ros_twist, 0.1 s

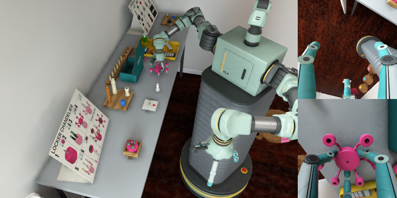R 61 -609 40, 0 0 -100, -22 -98 0, 58, tips 0 -36 147, 32 19 146, -33 19 146. L 556 257 402, 0 0 -100, 0 -100 0, 142, tips 0 82 147, 71 -41 147, -71 -41 147. Base. Camera 1022 478 1236, -43 -54 -72, -77 64 -2

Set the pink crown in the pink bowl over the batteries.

right_twist: {linear: {x: 0.072, y: 0.066, z: 0.172}, angular: {x: 0.00, y: 0.00, z: -0.04}}
right_gripper: {position: 0.043}
right_thumb: {thumb_x: 0.000, thumb_y: 0.000, thumb_z: 0.000}
right_index: {index_x: 0.000, index_y: 0.000, index_z: 0.000}
right_middle: {middle_x: 0.000, middle_y: 0.000, middle_z: 0.000}
left_twist: {linear: {x: 0.000, y: 0.000, z: 0.000}, angular: {x: 0.00, y: 0.00, z: 0.00}}
left_gripper: {position: 0.142}
left_thumb: {thumb_x: 0.000, thumb_y: 0.000, thumb_z: 0.000}
left_index: {index_x: 0.000, index_y: 0.000, index_z: 0.000}
left_middle: {middle_x: 0.000, middle_y: 0.000, middle_z: 0.000}
cmd_vel: {linear: {x: 0.000, y: 0.000}, angular: {z: 0.00}}
